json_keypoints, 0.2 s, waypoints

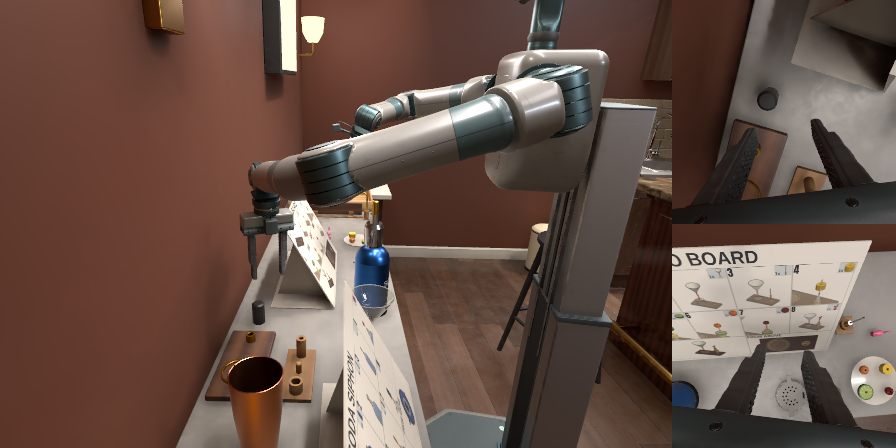R 559 -257 291, 34 -1 -94, -4 -100 0, 43. L 675 137 163, 1 0 -100, -81 -58 -1, 65. Base. Camera 320 1069 652, 17 -93 -34, -98 -19 2
{"right": {"points": [518.4, -256.4, 403.6, 560.4, -225.9, 290.9, 558.1, -289.0, 290.6]}, "left": {"points": [673.2, 137.7, 283.1, 640.4, 112.8, 162.7, 709.2, 161.9, 163.5]}, "base": [0.0, 0.0, 0.000]}

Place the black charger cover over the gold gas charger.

{"right": {"points": [518.4, -256.3, 403.5, 560.3, -225.9, 290.8, 558.1, -288.9, 290.6]}, "left": {"points": [701.1, 133.8, 228.6, 665.6, 111.1, 108.6, 737.5, 155.6, 108.7]}}
